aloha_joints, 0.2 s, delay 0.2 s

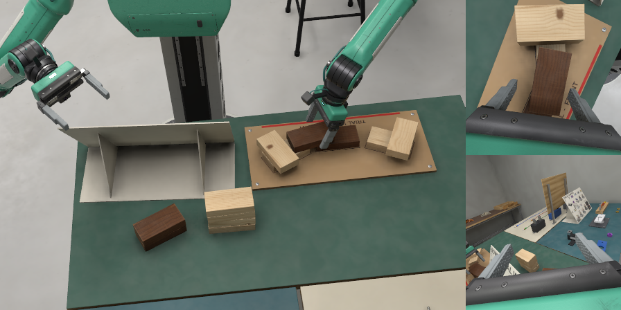R joints 18 42 -6 140 -116 52 5, 506 -163 370, 66 73 -15, 74 -67 -3, 110. L joints 93 97 -122 133 -100 54 -36, 339 386 80, 10 -29 -95, -94 -34 0, 90. Torso joints 669. Base. Camera 1536 265 1516, -61 -6 -79, -3 100 -5
[1.625, 1.693, -2.133, 2.313, -1.744, 0.949, -0.629, 0.82, 0.309, 0.737, -0.108, 2.436, -2.032, 0.905, 0.082, 1.00, 0.669, 0.000, 0.000, 0.000]

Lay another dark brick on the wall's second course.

[1.681, 1.522, -1.999, 2.205, -1.603, 1.053, -0.560, 0.82, 0.309, 0.737, -0.108, 2.435, -2.032, 0.905, 0.082, 1.00, 0.669, 0.000, 0.000, 0.000]
